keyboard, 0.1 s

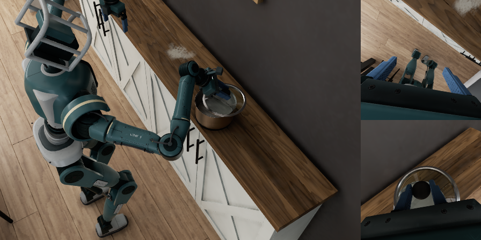R 180 1188 1020, 73 68 6, 7 1 -100, 40. L -292 1122 1366, 0 100 0, 77 0 -63, 110. Camera 2298, 0 80 60, 100 0 0

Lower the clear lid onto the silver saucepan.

R> a9 f1 w7 x10
